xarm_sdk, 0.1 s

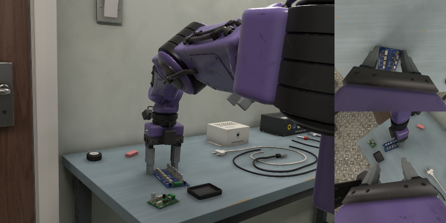R 509 -123 1006, 27 59 -76, 91 -42 0, 60. L 635 14 812, 0 0 -100, -21 -98 0, 60. Camera -65 513 1125, 80 -58 -18, -58 -81 5
right.set_servo_cartesian([508.8, -123.1, 1006.3, -179.9, -40.2, 65.1])
right.set_gripper_position(542)
left.set_servo_cartesian([634.5, 14.3, 812.3, 179.9, -0.2, -12.3])
left.set_gripper_position(546)

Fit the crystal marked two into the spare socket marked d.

right.set_servo_cartesian([509.3, -123.2, 1006.2, -179.9, -40.3, 65.0])
left.set_servo_cartesian([634.7, 14.1, 813.1, 180.0, -0.2, -12.2])
left.set_gripper_position(669)
